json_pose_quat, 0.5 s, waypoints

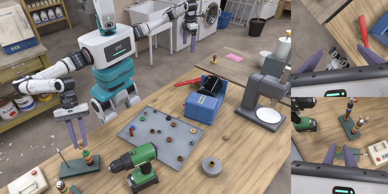R 484 -519 179, 42 -27 -86, -54 -84 0, 28. L 387 399 230, 0 0 -100, 83 -56 0, 128. Base. Camera 1075 -649 832, -58 51 -64, 71 70 -9
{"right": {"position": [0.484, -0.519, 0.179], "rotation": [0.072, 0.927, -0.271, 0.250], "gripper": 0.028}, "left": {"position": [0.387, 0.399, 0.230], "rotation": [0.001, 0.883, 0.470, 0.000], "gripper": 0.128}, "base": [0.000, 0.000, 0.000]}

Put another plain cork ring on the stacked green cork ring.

{"right": {"position": [0.481, -0.517, 0.167], "rotation": [0.072, 0.927, -0.272, 0.248], "gripper": 0.023}}
